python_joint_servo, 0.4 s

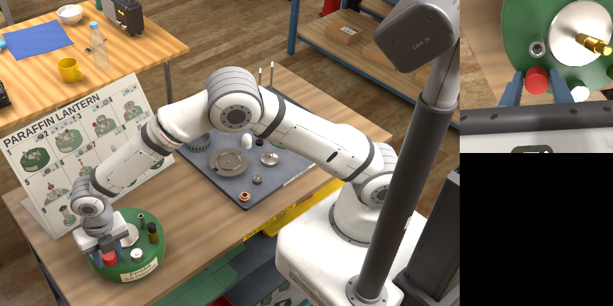R joints -59 48 84 0 48 -115, 382 529 84, -1 -1 -100, -11 -99 1, 39. Torso joints 559. Base. Camera -321 721 1074, 56 -45 -69, -63 -78 0
arm.servo_j([-1.022, 0.837, 1.472, 0.003, 0.843, -2.015])
arm.gripper.move(0.039)
torso.move(0.559)
base.move(0.000, 0.000, 0.000)

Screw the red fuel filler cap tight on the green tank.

arm.servo_j([-1.021, 0.836, 1.474, 0.006, 0.842, -2.017])
arm.gripper.move(0.000)
